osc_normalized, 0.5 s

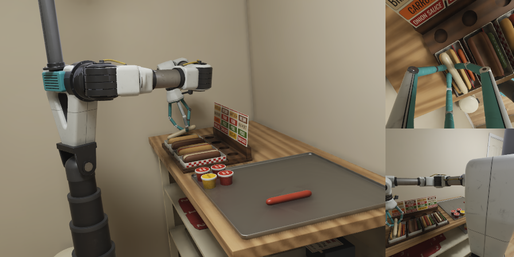R 593 56 80, 18 -10 -98, -98 -5 -18, 20, tips 0 -15 198, 18 10 199, -12 5 197. Base. Camera -625 -1297 504, 67 71 -23, 71 -70 -10

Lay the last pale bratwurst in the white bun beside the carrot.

[0.000, -0.002, -0.041, 0.000, 0.000, 0.000, 0.94, 0.000, 0.000, 0.000, 0.000, 0.000, 0.000, 0.000, 0.000, 0.000, 0.000, 0.000, 0.000]
